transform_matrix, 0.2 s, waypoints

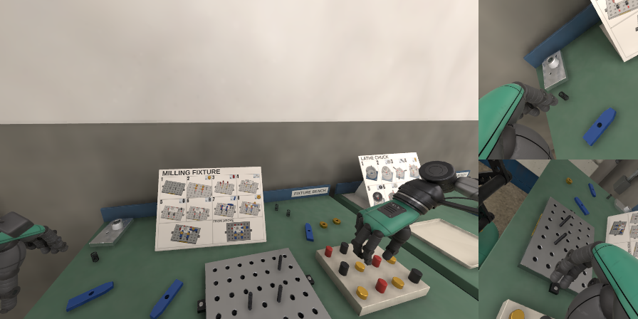R 380 -380 177, -1 1 -100, 3 100 1, 41, tips 15 19 124, 23 75 125, 7 75 125, -10 40 66, -21 39 60. L 426 358 188, 1 -1 -100, -99 -14 0, 96, tips 15 12 123, 21 -106 124, 4 -106 125, -13 -107 122, -28 -104 102. Base. Head -8 13. Camera 137 -12 512, 94 -13 -32, -13 -99 1
right matrix: -0.999 0.032 -0.014 0.380 0.032 0.999 0.006 -0.380 0.014 0.006 -1.000 0.177; gripper: 0.041; thumb: 0.015 0.019 0.124; index: 0.023 0.075 0.125; middle: 0.007 0.075 0.125; ring: -0.010 0.040 0.066; little: -0.021 0.039 0.060
left matrix: 0.140 -0.990 0.006 0.426 -0.990 -0.140 -0.008 0.358 0.009 -0.005 -1.000 0.188; gripper: 0.096; thumb: 0.015 0.012 0.123; index: 0.021 -0.106 0.124; middle: 0.004 -0.106 0.125; ring: -0.013 -0.107 0.122; little: -0.028 -0.104 0.102
base: 0.000 0.000 0.000
head: -0.133 0.228

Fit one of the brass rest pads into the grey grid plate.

right matrix: -0.998 -0.055 -0.005 0.384 -0.055 0.998 0.004 -0.380 0.005 0.005 -1.000 0.134; gripper: 0.042; thumb: 0.015 0.018 0.124; ring: -0.010 0.041 0.066; little: -0.021 0.039 0.059
left matrix: 0.166 -0.986 0.006 0.400 -0.986 -0.166 -0.008 0.402 0.009 -0.005 -1.000 0.182
